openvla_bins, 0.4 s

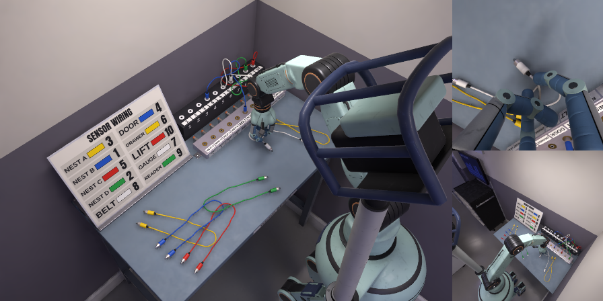R 147 -52 1506, 13 67 73, -80 -37 47, 26, tips 0 28 102, 15 9 146, -15 9 146. Base. Camera 1240, 0 -60 -80

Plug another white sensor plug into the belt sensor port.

130 137 138 131 126 128 47 128 128 128 128 128 128 128 128 128 128 128 128
